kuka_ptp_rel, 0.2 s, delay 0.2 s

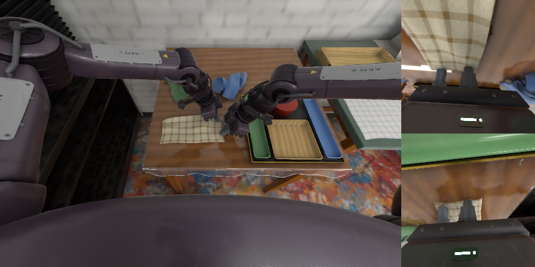R joints 105 45 -125 113 -40 10 68, 432 -88 716, 1 43 -90, -100 1 0, 0. L joints 97 15 -115 87 -43 14 77, 497 -72 717, 0 -42 -91, 100 -1 0, 0. Torso joints 555. Base. Head 0 60. Camera 121 -1 1249, 50 0 -87, 0 -100 0

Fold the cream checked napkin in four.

L: PTP_REL {A1 -0.15, A2 -0.14, A3 -0.13, A4 -0.88, A5 0.03, A6 0.47, A7 -0.54}
